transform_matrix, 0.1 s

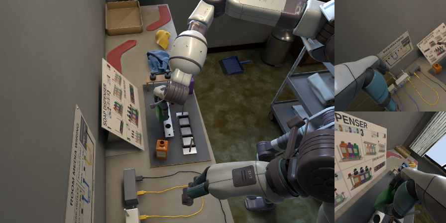R 724 -114 147, 0 0 -100, 37 -93 0, 44, tips 22 25 153, 34 89 154, 9 90 154. L 566 414 512, 0 0 -100, -100 0 0, 119, tips 21 13 152, 30 -130 154, 6 -130 154. Base. Camera 686 579 1054, 1 -59 -81, -100 -2 0
right matrix: 0.928 0.372 -0.003 0.724 0.372 -0.928 -0.002 -0.114 -0.003 0.001 -1.000 0.147; gripper: 0.044; thumb: 0.022 0.025 0.153; index: 0.034 0.089 0.154; middle: 0.009 0.090 0.154
left matrix: 0.000 -1.000 -0.002 0.566 -1.000 0.000 -0.002 0.414 0.002 0.002 -1.000 0.512; gripper: 0.119; thumb: 0.021 0.013 0.152; index: 0.030 -0.130 0.154; middle: 0.006 -0.130 0.154
base: 0.000 0.000 0.000

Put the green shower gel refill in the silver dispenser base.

right matrix: 0.709 0.705 -0.006 0.684 0.705 -0.709 0.005 -0.079 -0.001 -0.008 -1.000 0.153; gripper: 0.029; thumb: 0.024 0.054 0.146; index: 0.032 0.074 0.151; middle: 0.008 0.076 0.150
left matrix: 0.000 -1.000 -0.001 0.566 -1.000 0.000 -0.001 0.414 0.001 0.001 -1.000 0.513
